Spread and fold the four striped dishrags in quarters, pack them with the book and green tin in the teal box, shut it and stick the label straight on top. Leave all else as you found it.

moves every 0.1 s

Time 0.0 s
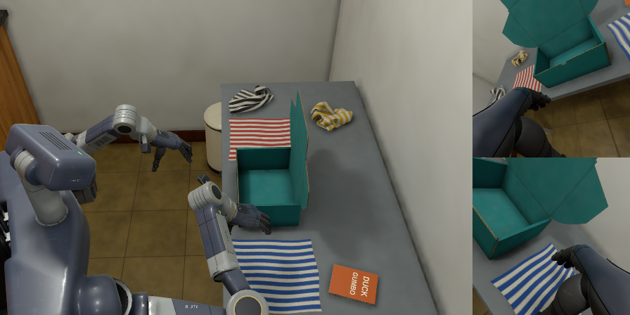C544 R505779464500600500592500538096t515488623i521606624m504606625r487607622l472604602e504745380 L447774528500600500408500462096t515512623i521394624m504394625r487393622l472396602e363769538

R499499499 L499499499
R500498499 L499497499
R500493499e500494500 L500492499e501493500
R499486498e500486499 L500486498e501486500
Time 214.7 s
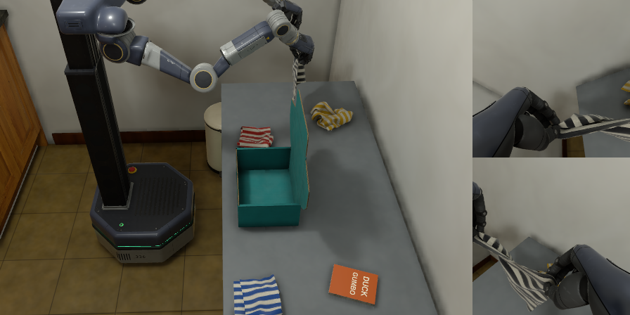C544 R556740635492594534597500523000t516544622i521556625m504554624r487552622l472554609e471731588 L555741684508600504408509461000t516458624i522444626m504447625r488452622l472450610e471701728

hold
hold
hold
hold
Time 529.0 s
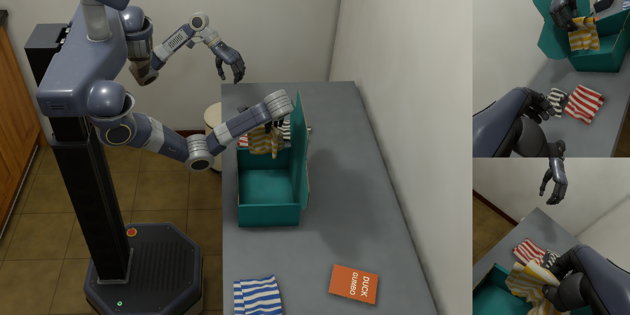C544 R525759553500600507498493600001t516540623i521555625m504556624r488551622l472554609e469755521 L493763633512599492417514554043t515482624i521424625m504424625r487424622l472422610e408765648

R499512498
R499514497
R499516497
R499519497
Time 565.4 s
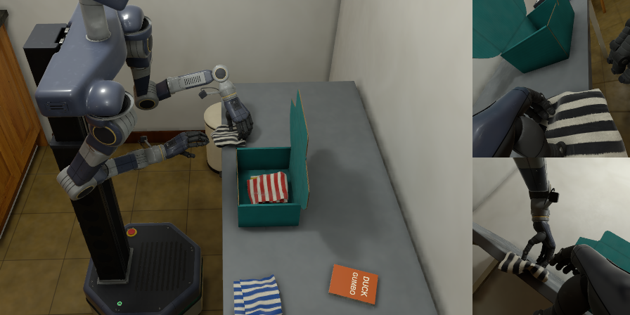C544 R463810588576558530554418521078t515501624i521593625m504593625r487593622l473593608e377769504 L498809607502600498444503583047t515484625i521423625m504423625r487422622l472420609e412777626

R499503500500501499500
Lt502502500
hold
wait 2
R500500502
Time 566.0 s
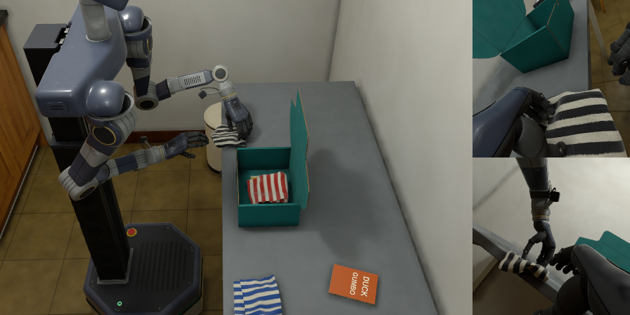C544 R463810588576557529553418521078t515501624i521593625m504593625r487593622l473593608e378769504 L498809607502600498444503583047t515484624i521423625m504423625r487422622l472420609e412777626

R502501504t500501500i500499500m500499500r500499500l500501500
R503501505500501499500
R504502507r500498500l500499500 Lt502501500
R506502509501501499500t500506500i500497500m500499500r500499500
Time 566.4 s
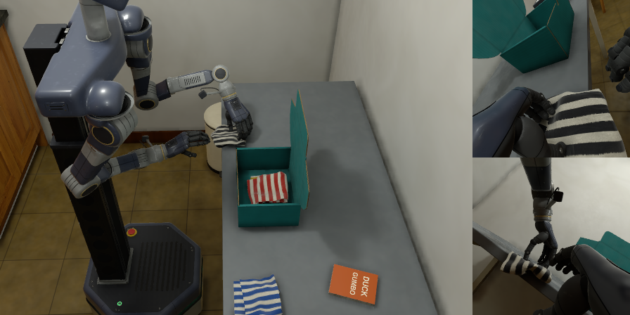C544 R464811591577557529553418520076t515501624i521592625m504592625r487592622l473594608e379770508 L498809607502600498444503583047t515484624i521423625m504423625r487422622l472420609e412777626

R508502510501501499500t500501500i500499500r500498500l500499501
R508502510501501499500t500506500i500497500m500498500
R508502509t500499500i500499500l500498501e512505508
R505501505l500499500e513506500
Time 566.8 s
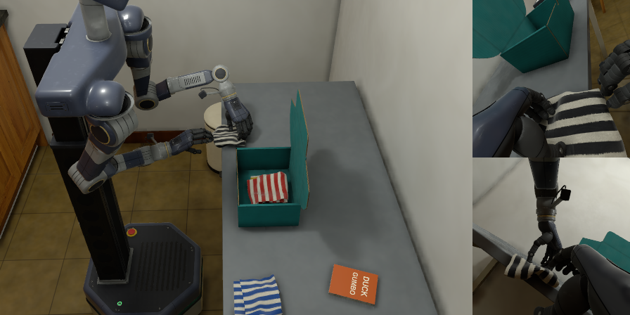C544 R468812595578556528552417519069t515506624i521589625m504591625r487591622l472592608e384771513 L498809607502600498444503583047t515484624i521423625m504423625r487422622l472420609e412777626

Re510506495
Rt501500500i500499500m500498500r500499500e509506493
R502500503500500499500t500501500l500498501 L498502499t501501501
R507500507t500502500i500498500m500498500r500498500l500499501
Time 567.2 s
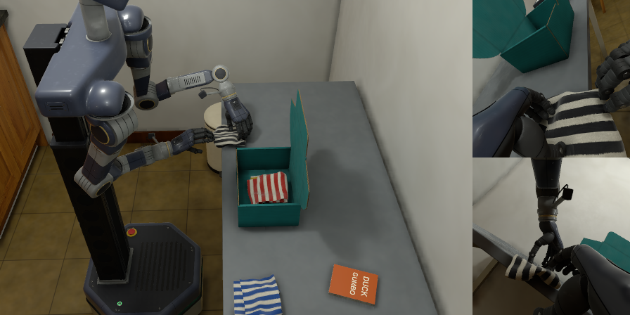C544 R469812596579555528552416519070t515504624i521589625m504589625r487590622l472591608e388773511 L498809607502600498444503583047t515484624i521423625m504423625r487422622l472420609e412777626

R509500509t500505500i500497500
R509500508t500502500i500498500m500498500l500498501
R511499507t500504500i500498500r500497500
R512499507t500502500i500498500r500498500l500499500e510502509
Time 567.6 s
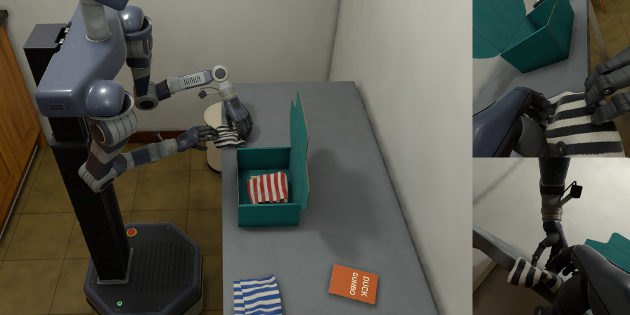C544 R474812600579555528552416519064t515508624i521586625m504587625r487588622l472589609e390773517 L498809607502600498444503583046t515484625i521423625m504423625r487422622l472420609e412777626

R512499507t500502500r500496500l500497500e511502508 Lt502502500
R512499506t500508500i500495500m500497500r500495500l500496500e508501509
R511498506t500503500i500497500m500495500r500496500e507500509
R510497505t500501500i500499500m500499500r500495500l500496500e507501507
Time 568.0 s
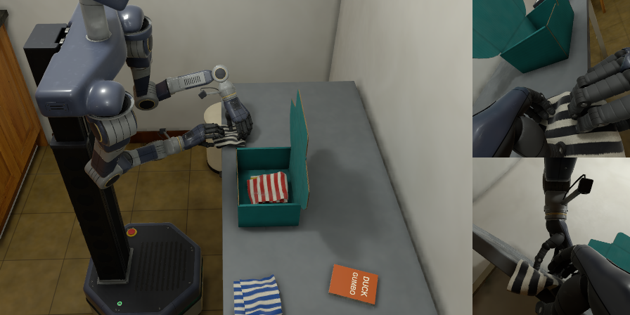C544 R479812603579555528552416519055t515513624i521582625m504584625r487583622l472585609e394773520 L498809607502600498444503583047t515484624i521423625m504423625r487422622l472420609e412777626

R508496503t500505500i500496500m500498500r500495500l500495500e505501504
R506494502t500505500i500494500m500494500r500495500e502500503
R504493501t500511500i500488500m500488500r500488500l500490500e500500502
R502494500t500510500i500488500m500488500r500488500l500489500e500500501
